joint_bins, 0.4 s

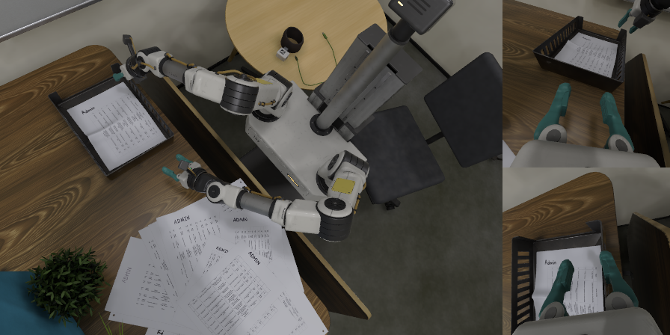R joints -14 47 -74 110 -110 -30 -8, 396 -553 102, 26 -56 -79, -97 -14 -22, 39. L joints 20 54 63 104 56 12 56, 464 -188 114, 19 -88 -42, -98 -17 -9, 44. Torso joints 492. Camera 639 105 1046, -36 -14 -92, -74 65 19

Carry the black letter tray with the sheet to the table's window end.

132 139 125 131 130 127 152 139 81 139 124 109 125 118 128 143 128
